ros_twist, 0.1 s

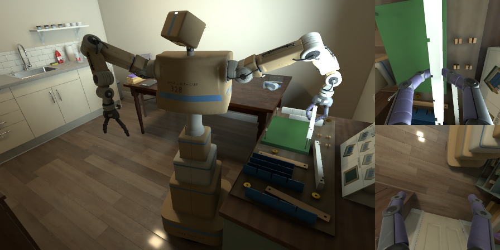R 296 -367 148, 0 0 -100, 0 100 0, 126, tips 0 -74 146, 0 74 147. L -74 673 148, -4 -14 -99, 26 95 -15, 13, tips 0 15 145, 0 -15 145. Base. Camera 1073 329 713, -82 -29 -49, -30 95 -6

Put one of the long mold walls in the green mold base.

right_twist: {linear: {x: 0.000, y: 0.000, z: 0.000}, angular: {x: 0.00, y: 0.00, z: 0.00}}
right_gripper: {position: 0.126}
right_thumb: {thumb_x: 0.000, thumb_y: 0.000, thumb_z: 0.000}
right_index: {index_x: 0.000, index_y: 0.000, index_z: 0.000}
left_twist: {linear: {x: 0.004, y: 0.005, z: -0.027}, angular: {x: 0.00, y: 0.00, z: 0.00}}
left_gripper: {position: 0.001}
left_thumb: {thumb_x: 0.000, thumb_y: 0.000, thumb_z: 0.000}
left_index: {index_x: 0.000, index_y: 0.000, index_z: 0.000}
cmd_vel: {linear: {x: 0.000, y: 0.000}, angular: {z: 0.00}}
